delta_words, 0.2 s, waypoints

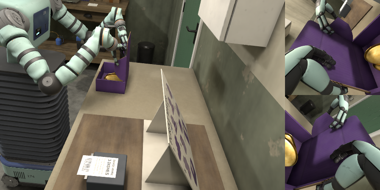R -62 467 1070, 30 95 12, 38 -23 90, 55, tips 11 4 104, 17 73 105, 4 72 105. L -53 468 1268, 29 95 -15, -30 23 93, 48, tips 11 -9 105, 17 -69 106, 4 -70 105. Base. Camera 657, 5 53 85, 99 -10 0

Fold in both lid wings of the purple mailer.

R left 3 down 1 away 14 cw 5 tipleft 1 close 1t502502500i500500500m500501500 L left 5 down 1 near 15 ccw 5 tipleft 1 close 5t502499500i500499500m500499500 B500500500
